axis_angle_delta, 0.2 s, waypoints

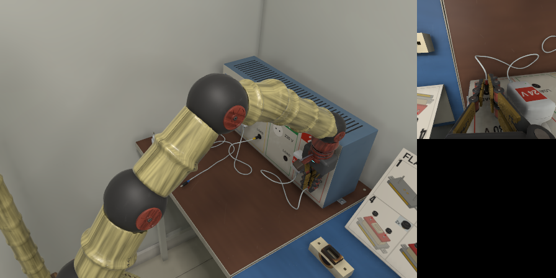R 748 -55 89, 17 11 -98, 16 98 14, 10. Base. Camera -22 -417 883, 53 59 -62, 75 -66 1

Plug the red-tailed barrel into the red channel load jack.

position: 0.3 0.0 0.0; rotation: -0.13 -0.97 -0.20 0.8; gripper: 0.0
base: 0.0 0.0 0.0
